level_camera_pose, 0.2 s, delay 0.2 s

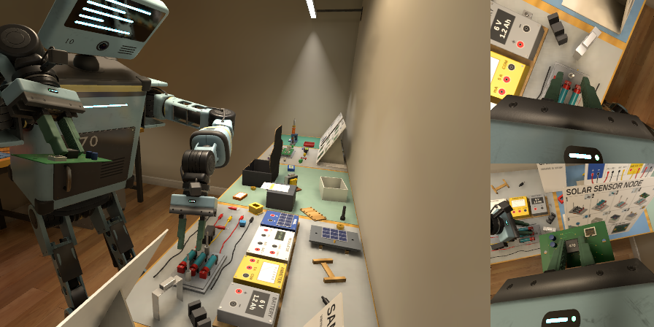R -310 132 483, 51 79 -35, -29 -22 -93, 23. L -119 397 605, -4 88 -46, -100 1 10, 35. Base. Camera 505, 1 29 96, 100 -5 0
R423533371551579465471478407023 L470599401496588454400501510035 B500500500

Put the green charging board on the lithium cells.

R423533371551579465471478407000 L478593423512589456401514503035
